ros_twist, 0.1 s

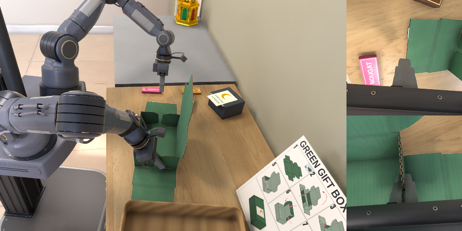R 496 -118 25, 55 2 -83, 3 -100 0, 3. L 458 289 62, 1 -35 -94, 3 -94 35, 0. Base. Camera 507 -795 842, 1 76 -65, 99 6 9

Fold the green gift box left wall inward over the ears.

right_twist: {linear: {x: 0.001, y: -0.007, z: 0.009}, angular: {x: 0.39, y: 0.02, z: 0.01}}
right_gripper: {position: 0.000}
left_twist: {linear: {x: -0.004, y: -0.008, z: -0.026}, angular: {x: -0.03, y: 0.01, z: 0.00}}
left_gripper: {position: 0.000}
cmd_vel: {linear: {x: 0.000, y: 0.000}, angular: {z: 0.00}}
